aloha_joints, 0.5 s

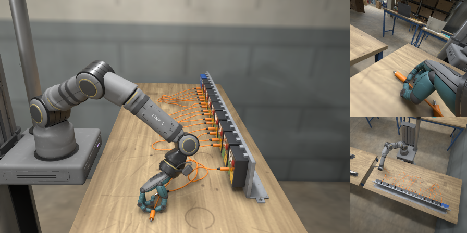R joints 35 51 20 82 -47 85 -173, 411 -266 859, 5 -42 -91, -100 -6 -3, 3, tips 14 27 91, 16 48 92, 6 37 59. Torso joints 540. Base. Camera 440 -879 1422, 4 92 -40, 100 -3 3
[0.606, 0.896, 0.350, 1.424, -0.827, 1.482, -3.011, 0.04, 0.014, 0.027, 0.091, 0.016, 0.048, 0.092, 0.006, 0.037, 0.059, 0.540, 0.000, 0.000, 0.000]

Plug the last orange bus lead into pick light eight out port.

[0.823, 0.803, 0.684, 1.414, -0.951, 1.724, -3.035, 0.28, 0.013, 0.015, 0.090, 0.014, 0.063, 0.092, 0.006, 0.037, 0.062, 0.539, 0.000, 0.000, 0.000]
